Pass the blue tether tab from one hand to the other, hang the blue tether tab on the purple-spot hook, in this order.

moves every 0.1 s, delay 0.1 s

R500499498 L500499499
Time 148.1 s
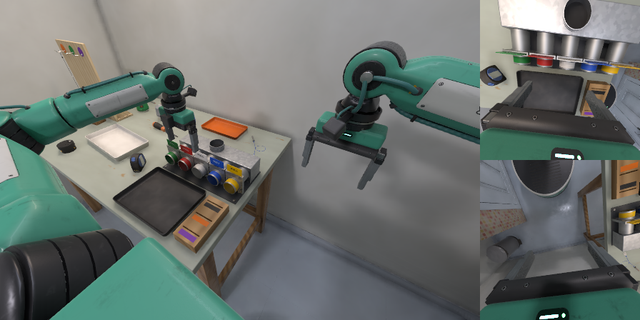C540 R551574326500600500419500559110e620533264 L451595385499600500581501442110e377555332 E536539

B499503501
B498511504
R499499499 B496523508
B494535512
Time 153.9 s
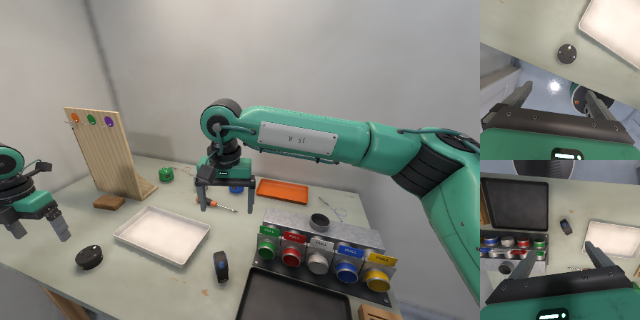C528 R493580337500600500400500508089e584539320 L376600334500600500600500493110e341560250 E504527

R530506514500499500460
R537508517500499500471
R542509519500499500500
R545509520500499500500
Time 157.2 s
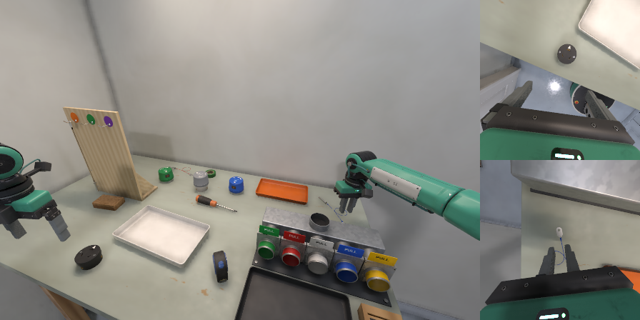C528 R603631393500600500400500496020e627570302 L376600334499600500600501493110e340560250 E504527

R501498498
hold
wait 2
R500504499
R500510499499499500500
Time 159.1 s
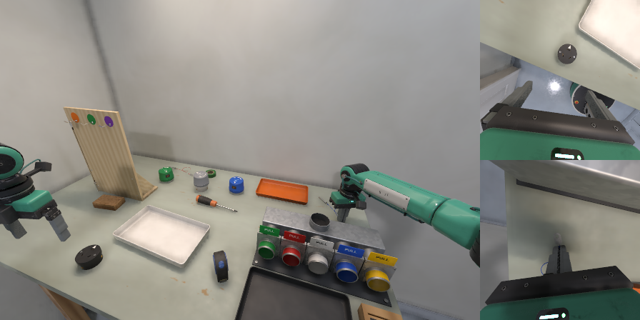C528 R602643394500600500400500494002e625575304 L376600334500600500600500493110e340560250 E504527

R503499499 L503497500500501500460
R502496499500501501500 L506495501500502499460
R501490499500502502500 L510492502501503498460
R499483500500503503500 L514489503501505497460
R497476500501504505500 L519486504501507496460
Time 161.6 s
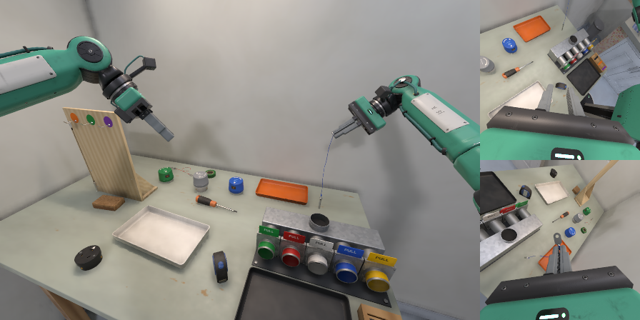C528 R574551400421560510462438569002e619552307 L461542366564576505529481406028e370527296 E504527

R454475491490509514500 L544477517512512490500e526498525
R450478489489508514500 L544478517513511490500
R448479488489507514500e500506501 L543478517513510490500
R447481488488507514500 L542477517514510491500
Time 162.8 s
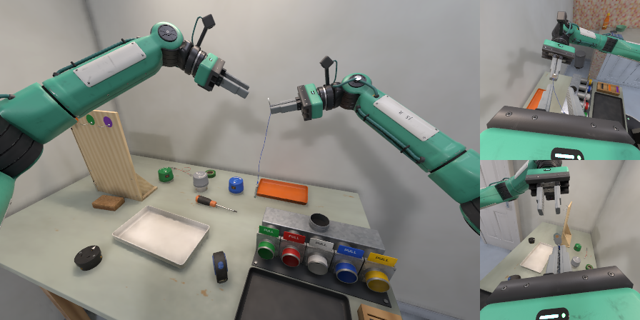C528 R522530389404523514506468595002e617558309 L506520385588548505493525403028e400530319 E504527

R492496497 L507496501503501499500
R496498497
R498498498500500500500
hold
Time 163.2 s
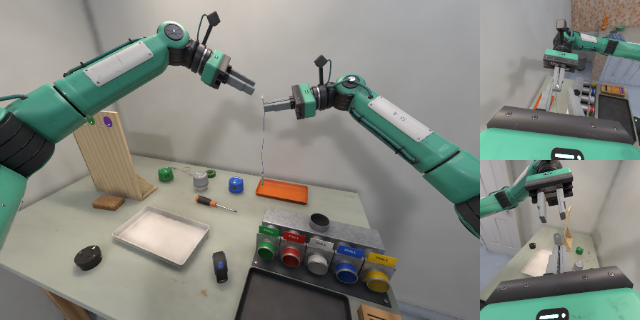C528 R518529389403520514508471595002e616559310 L509518387589545506491529405028e403531321 E504527

hold
hold
hold
L500498498
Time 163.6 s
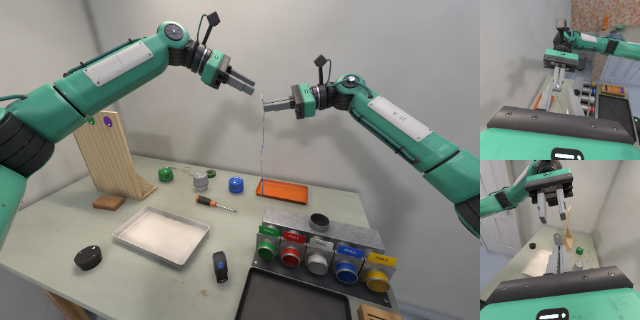C528 R517529389403520514508471595002e616559310 L509518387589545506492529405028e403531321 E504527

L499498497
hold
hold
hold
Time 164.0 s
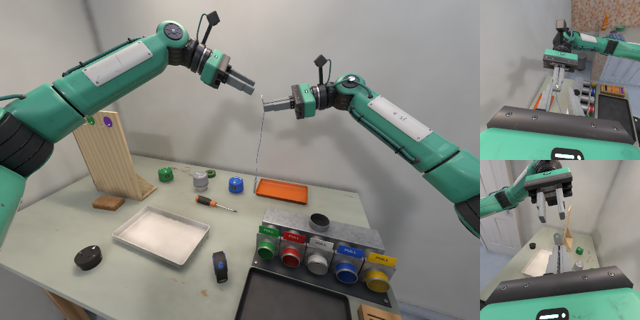C528 R517529389403520514508471595002e616559310 L509518386589545506492529405028e402531321 E504527

hold
hold
hold
hold
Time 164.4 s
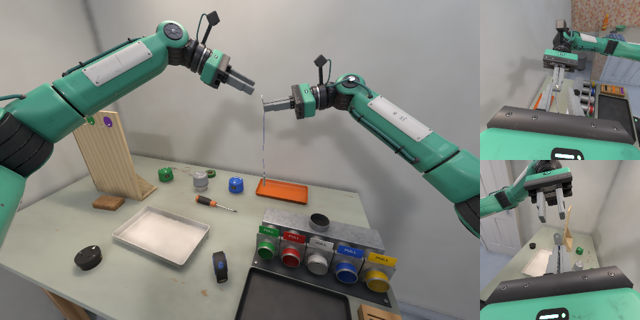C528 R518529389403520514508471595002e616559310 L508518386589545506492529405028e402531321 E504527

hold
hold
hold
hold
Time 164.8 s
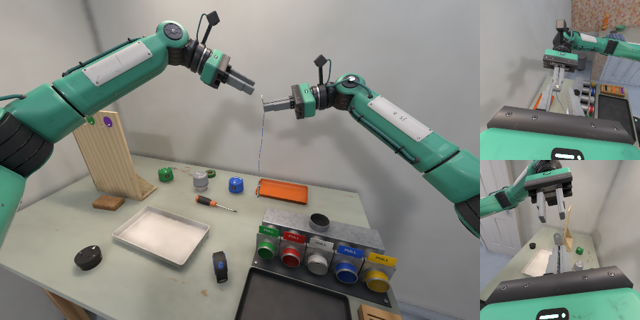C528 R518529389403520514508471595002e616559310 L509518386589545506492529405028e402531321 E504527

hold
hold
hold
hold
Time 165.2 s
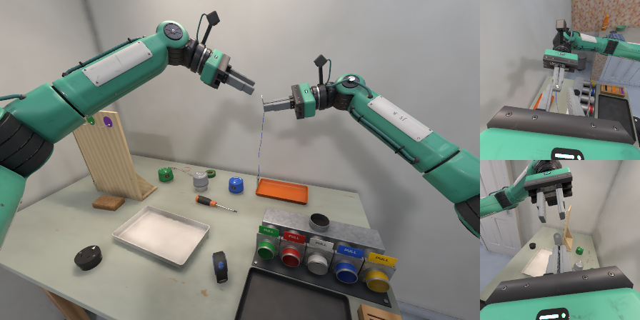C528 R518529389403520514508471595002e616559310 L509518386589545506492529405028e402531321 E504527

hold
hold
hold
hold
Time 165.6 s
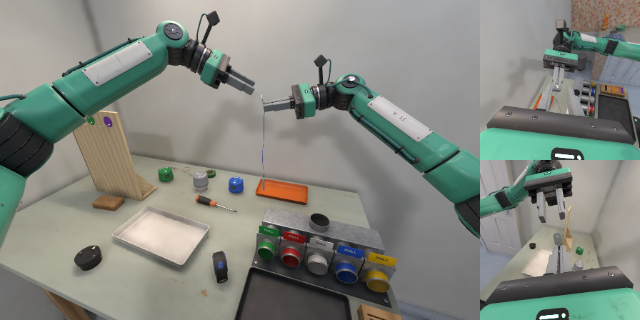C528 R518529389403520514508471595002e616559310 L509518386589545506492529405028e402531321 E504527

hold
hold
hold
hold
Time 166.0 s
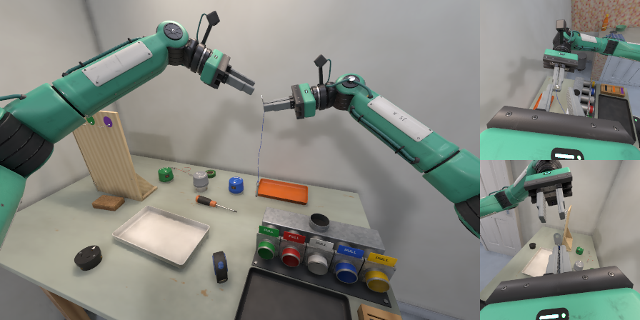C528 R518529389403520514508471595002e616559310 L509518386589545506492529405028e402531321 E504527

hold
hold
hold
hold
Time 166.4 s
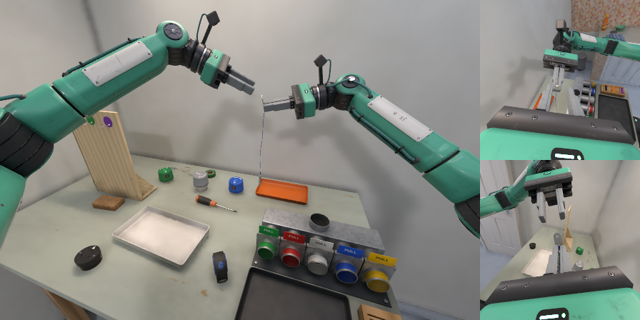C528 R518529389403520514508471595002e616559310 L509518386589545506492529405028e402531321 E504527

hold
hold
hold
hold
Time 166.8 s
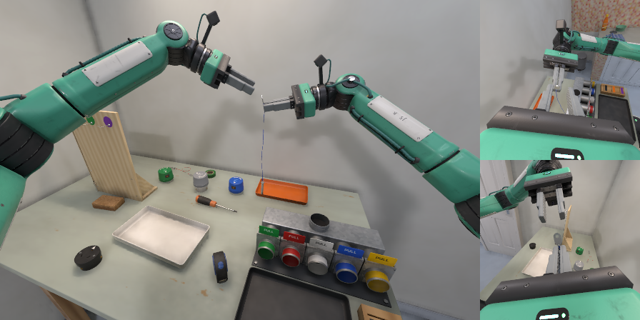C528 R518529389403520514508471595002e616559310 L509518386589545506492529405028e402531321 E504527

hold
hold
hold
hold
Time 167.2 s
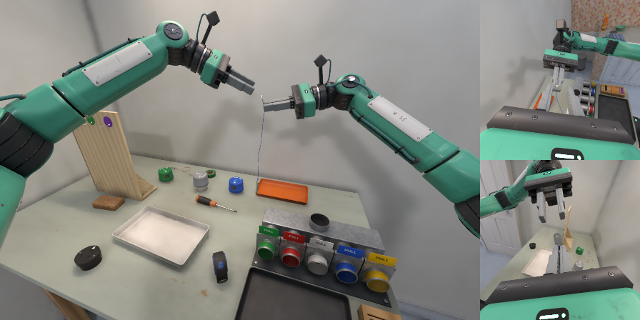C528 R518529389403520514508471595002e616559310 L509518386589545506492529405028e402531321 E504527

hold
hold
hold
hold
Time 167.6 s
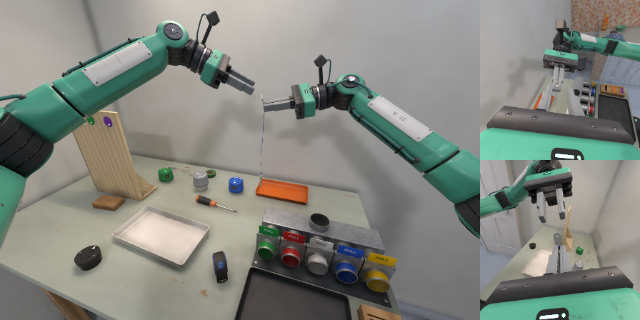C528 R518529389403520514508471595002e616559310 L509518386589545506492529405028e402531321 E504527

hold
hold
hold
hold
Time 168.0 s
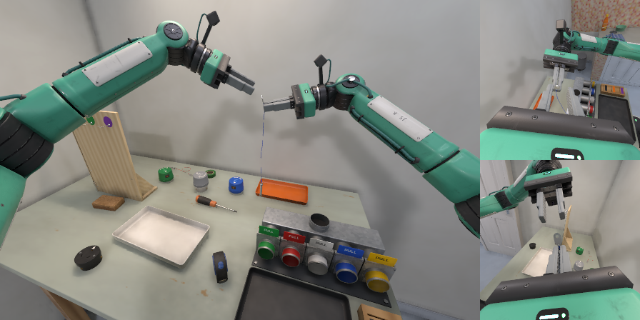C528 R518529389403520514508471595002e616559310 L509518386589545506492529405028e402531321 E504527

hold
hold
hold
hold
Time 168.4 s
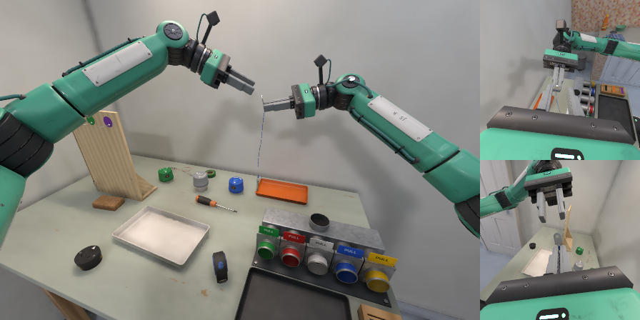C528 R518529389403520514508471595002e616559310 L509518386589545506492529405028e402531321 E504527

hold
hold
hold
hold
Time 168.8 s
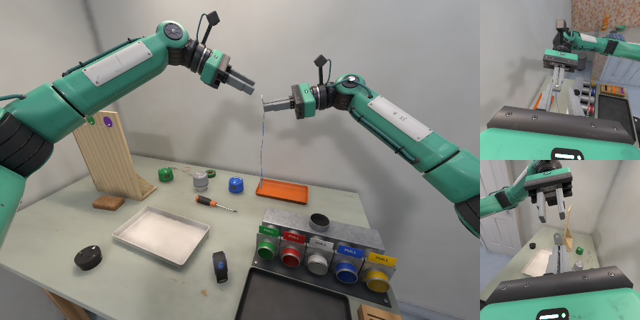C528 R518529389403520514508471595002e616559310 L509518386589545506492529405028e402531321 E504527

hold
hold
hold
hold
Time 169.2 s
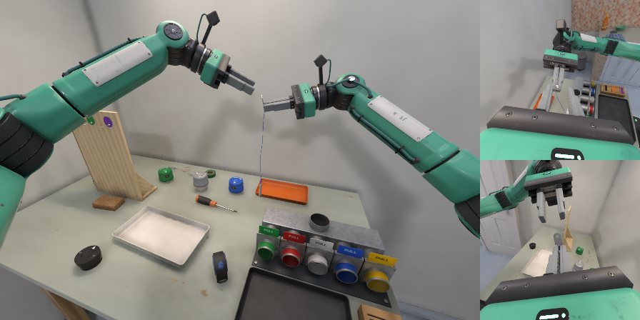C528 R518529389403520514508471595002e616559310 L509518386589545506492529405028e402531321 E504527

hold
hold
hold
hold
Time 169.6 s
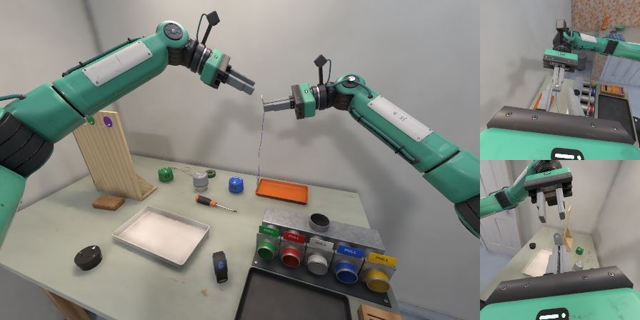C528 R518529389403520514508471595002e616559310 L509518386589545506492529405028e402531321 E504527

hold
hold
hold
hold
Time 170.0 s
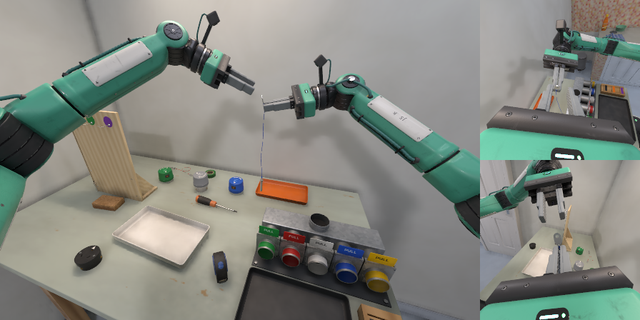C528 R518529389403520514508471595002e616559310 L509518386589545506492529405028e402531321 E504527

hold
hold
hold
hold
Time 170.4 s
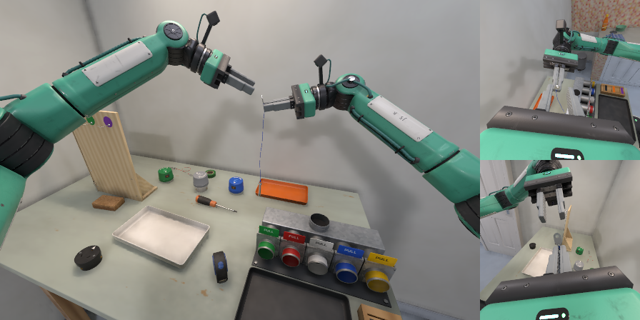C528 R518529389403520514508471595002e616559310 L509518386589545506492529405028e402531321 E504527

hold
hold
hold
hold
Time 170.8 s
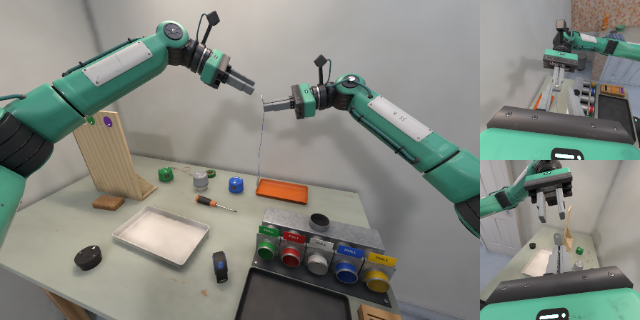C528 R518529389403520514508471595002e616559310 L509518386589545506492529405028e402531321 E504527

hold
hold
hold
hold
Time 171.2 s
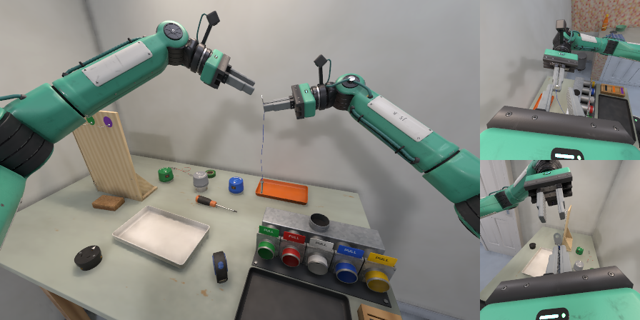C528 R518529389403520514508471595002e616559310 L509518386589545506492529405028e402531321 E504527

hold
hold
hold
hold
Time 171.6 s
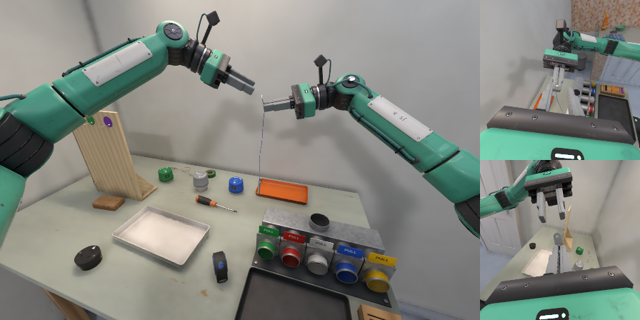C528 R518529389403520514508471595002e616559310 L509518386589545506492529405028e402531321 E504527

hold
hold
hold
hold
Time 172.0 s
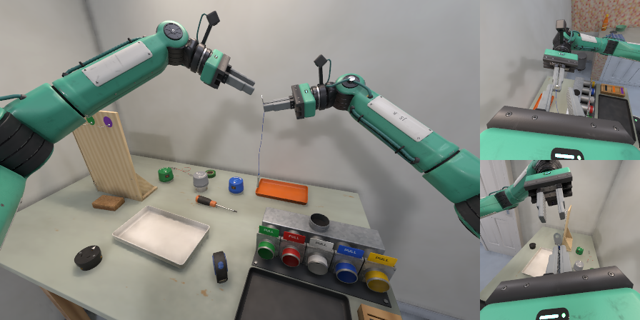C528 R518529389403520514508471595002e616559310 L509518386589545506492529405028e402531321 E504527

hold
hold
hold
hold
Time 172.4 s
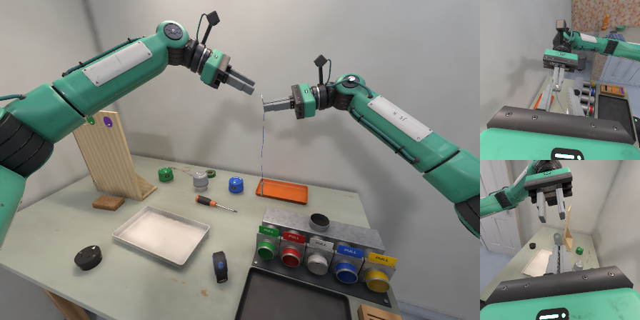C528 R518529389403520514508471595002e616559310 L509518386589545506492529405028e402531321 E504527

hold
hold
hold
hold
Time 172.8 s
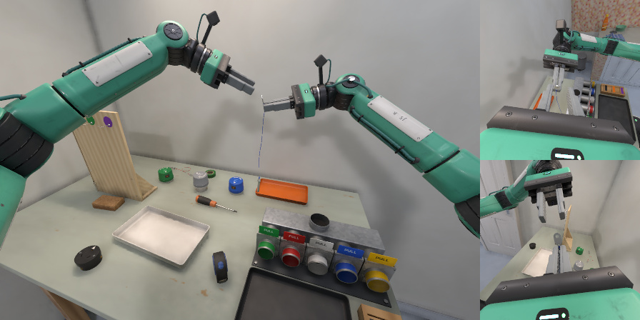C528 R518529389403520514508471595002e616559310 L509518386589545506492529405028e402531321 E504527

hold
hold
hold
hold
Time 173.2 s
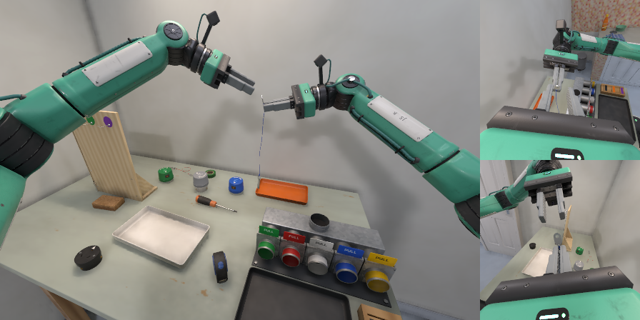C528 R518529389403520514508471595002e616559310 L509518386589545506492529405028e402531321 E504527

hold
hold
hold
hold
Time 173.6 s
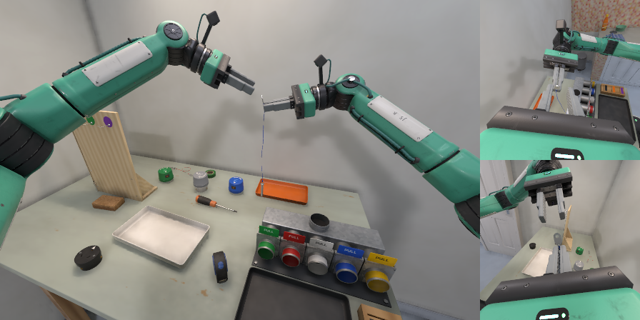C528 R518529389403520514508471595002e616559310 L509518386589545506492529405028e402531321 E504527

hold
hold
hold
L502501499
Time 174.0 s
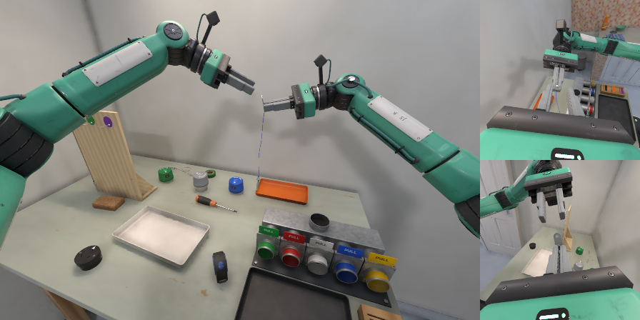C528 R518529389403520514508471595002e616559310 L509518386589545506492529405028e402531321 E504527

L504504500500500499500
L507509503
L509512504
L511511504e508505504
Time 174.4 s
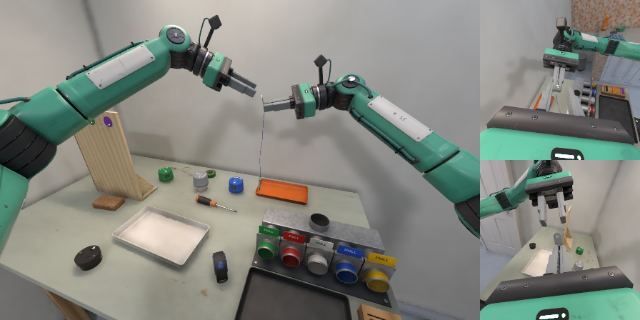C528 R518529389403520514508471595002e616559310 L511521388589545506492529405028e404533322 E504527

L511510502500499500500e508503504
L510507500e508502504
L508504499
L506502499
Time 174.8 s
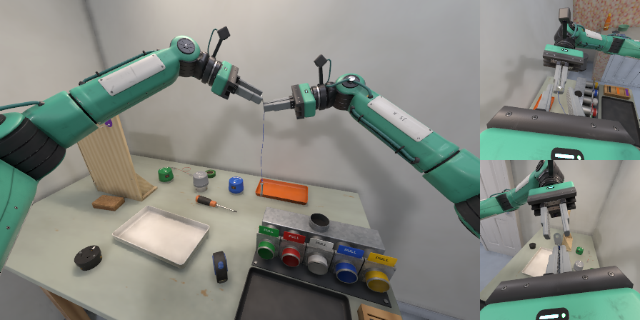C528 R517529389403520514508471595002e616558310 L515525389589545507493529405028e406533323 E504527

L504501499
L502500499
hold
L500499498500500499471
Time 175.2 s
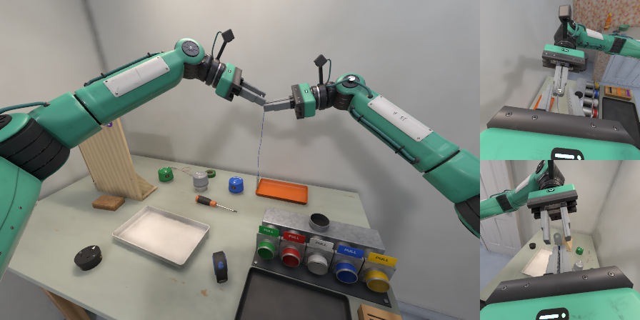C528 R518529389403520514508471595002e616558310 L517526389589545507493529405028e407533323 E504527

hold
hold
hold
hold
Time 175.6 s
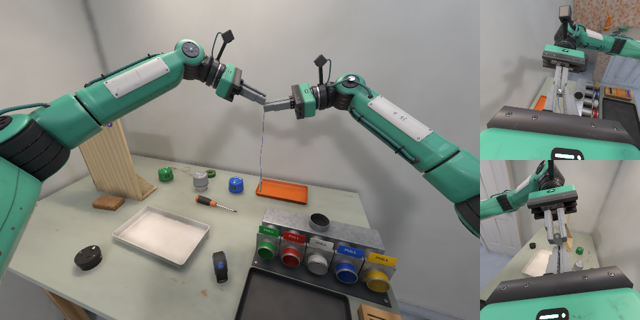C528 R518529389403520514508471595002e616558310 L517526389590544507493529405013e407534323 E504527

hold
hold
R500499499
hold
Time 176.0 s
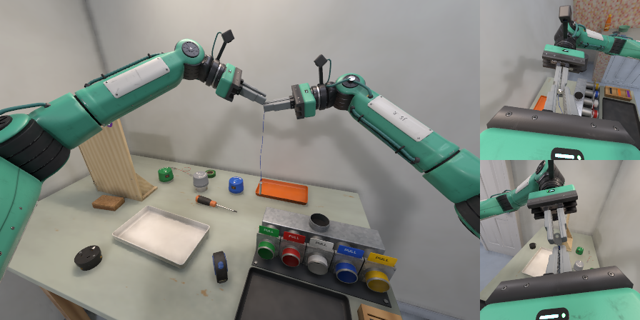C528 R517529389403520514508471595002e616558310 L517526389590544507493529405013e407534323 E504527

hold
hold
hold
hold
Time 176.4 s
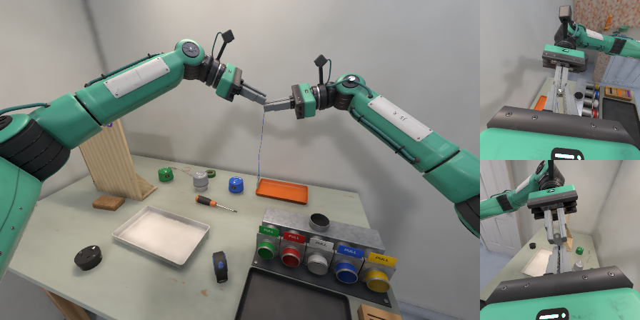C528 R518529389403520514508471595002e616558310 L517526389590544507493529405013e407534323 E504527

hold
hold
hold
hold
